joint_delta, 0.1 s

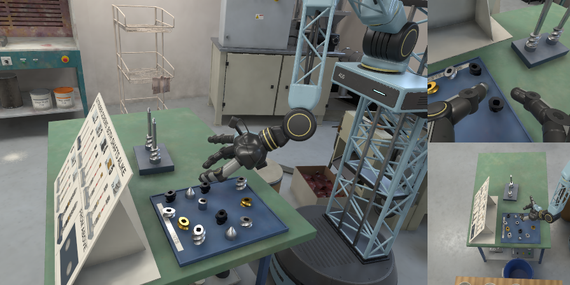R joints -21 54 14 111 63 -55 66, 765 244 81, 75 -29 -60, -35 -94 1, 38, tips 0 -32 176, 30 125 157, 0 30 178, -30 124 157. Torso joints 630. Camera 949 927 532, -24 -86 -46, -97 24 6

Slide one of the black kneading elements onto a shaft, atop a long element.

R497507500495505496501501t500501500i500500500m500500500r500501499
